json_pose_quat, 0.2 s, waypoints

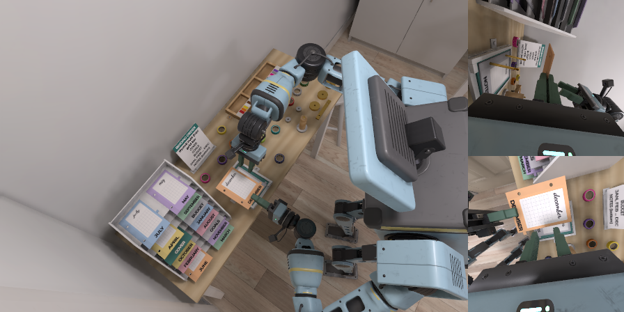R 545 -41 213, 11 23 -97, 91 -42 0, 30. L 501 47 142, 90 -43 1, -1 2 100, 2. Base. Camera 417 404 1224, 16 -42 -89, -98 -18 -9
{"right": {"position": [0.545, -0.041, 0.213], "rotation": [0.069, -0.836, -0.533, -0.108], "gripper": 0.030}, "left": {"position": [0.501, 0.047, 0.142], "rotation": [0.605, 0.590, 0.381, 0.375], "gripper": 0.002}, "base": [0.000, 0.000, 0.000]}

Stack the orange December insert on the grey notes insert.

{"right": {"position": [0.545, -0.041, 0.214]}, "left": {"position": [0.502, 0.008, 0.111], "rotation": [0.605, 0.590, 0.380, 0.375], "gripper": 0.003}}
